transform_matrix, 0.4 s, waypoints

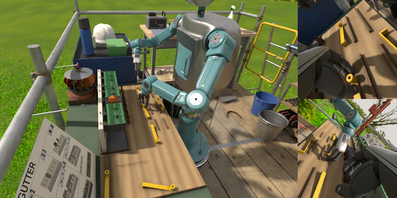R 398 -127 906, 7 24 -97, 26 93 25, 33, tips 15 23 124, 24 71 125, 6 70 125. L 401 84 786, 0 13 -99, -27 95 12, 28, tips 15 -25 124, 24 -68 125, 7 -69 125. Base. Camera 619 960 1456, -23 -79 -57, -97 25 4
right matrix: -0.964 0.258 0.066 0.398 0.266 0.932 0.245 -0.127 0.002 0.254 -0.967 0.906; gripper: 0.033; thumb: 0.015 0.023 0.124; index: 0.024 0.071 0.125; middle: 0.006 0.070 0.125
left matrix: -0.962 -0.274 0.002 0.401 -0.272 0.954 0.127 0.084 -0.036 0.122 -0.992 0.786; gripper: 0.028; thumb: 0.015 -0.025 0.124; index: 0.024 -0.068 0.125; middle: 0.007 -0.069 0.125
base: 0.000 0.000 0.000

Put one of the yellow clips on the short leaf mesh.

right middle: 0.007 0.071 0.125
left matrix: -0.962 -0.274 0.001 0.400 -0.272 0.954 0.127 0.083 -0.036 0.122 -0.992 0.785; gripper: 0.014; thumb: 0.015 -0.032 0.124; index: 0.024 -0.060 0.125; middle: 0.007 -0.060 0.125
